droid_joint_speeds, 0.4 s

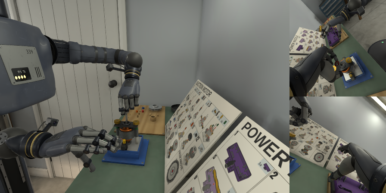R joints -30 12 -23 138 -50 -29 52, 414 -125 126, 76 11 -64, 65 -3 76, 96, tips 15 -12 123, 21 106 124, 4 106 125, -13 107 122, -28 104 102. L joints 83 50 -89 116 101 -55 -30, 423 84 154, -1 1 -100, 0 100 1, 7, tips 17 -31 106, 18 -62 108, 6 -45 64, -10 -42 57, -22 -41 52. Torso joints 750. Base. Camera 561 -421 372, -12 95 -28, 99 12 -1

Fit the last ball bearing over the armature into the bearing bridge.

[0.01, 0.01, 0.01, 0.00, 0.01, 0.00, 0.00, 0.00, 0.000, 0.000, 0.000, 0.000, 0.000, 0.000, 0.000, 0.000, 0.000, 0.000, 0.000, 0.000, 0.000, 0.000, 0.000, 0.00, -0.06, 0.01, -0.04, 0.01, -0.01, -0.01, 0.96, 0.000, 0.000, 0.000, 0.000, 0.000, 0.000, 0.000, 0.000, 0.000, 0.000, 0.000, 0.000, 0.000, 0.000, 0.000, 0.000, 0.000, 0.000, 0.000]
